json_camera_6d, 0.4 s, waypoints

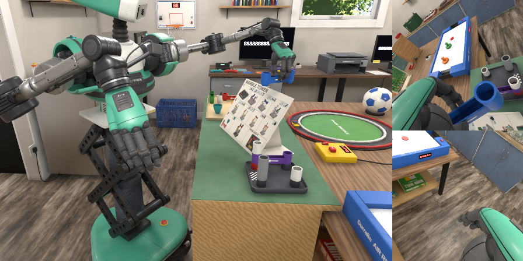R -108 34 607, 15 75 65, 37 56 -74, 96, tips 15 -12 123, 21 106 124, 4 106 125, -13 107 122, -28 104 102. L 337 -220 1115, 0 92 39, -40 -36 84, 21, tips 15 -28 124, 24 -63 126, 7 -64 125, -10 -43 56, -22 -42 51. Base. Camera 1338, 0 -92 -38
{"right": {"position": [-0.108, 0.034, 0.607], "rotation": [0.916, -0.352, 0.193, 0.372, 0.563, -0.738], "gripper": 0.096, "thumb": [0.015, -0.012, 0.123], "index": [0.021, 0.106, 0.124], "middle": [0.004, 0.106, 0.125], "ring": [-0.013, 0.107, 0.122], "little": [-0.028, 0.104, 0.102]}, "left": {"position": [0.337, -0.220, 1.115], "rotation": [-0.916, 0.156, -0.369, -0.400, -0.357, 0.844], "gripper": 0.021, "thumb": [0.015, -0.028, 0.124], "index": [0.024, -0.063, 0.126], "middle": [0.007, -0.064, 0.125], "ring": [-0.010, -0.043, 0.056], "little": [-0.022, -0.042, 0.051]}, "base": [0.000, 0.000, 0.000]}

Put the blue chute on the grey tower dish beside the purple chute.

{"right": {"position": [-0.108, 0.034, 0.606], "rotation": [0.913, -0.356, 0.200, 0.379, 0.560, -0.737], "gripper": 0.096, "thumb": [0.015, -0.012, 0.123], "index": [0.021, 0.106, 0.124], "middle": [0.004, 0.106, 0.125], "ring": [-0.013, 0.107, 0.122], "little": [-0.028, 0.104, 0.102]}, "left": {"position": [0.347, -0.167, 1.039], "rotation": [-0.635, 0.301, -0.712, -0.772, -0.238, 0.589], "gripper": 0.006, "thumb": [0.017, -0.049, 0.117], "index": [0.022, -0.052, 0.122], "middle": [0.006, -0.053, 0.121], "ring": [-0.010, -0.042, 0.056], "little": [-0.021, -0.041, 0.052]}, "base": [0.000, 0.000, 0.000]}
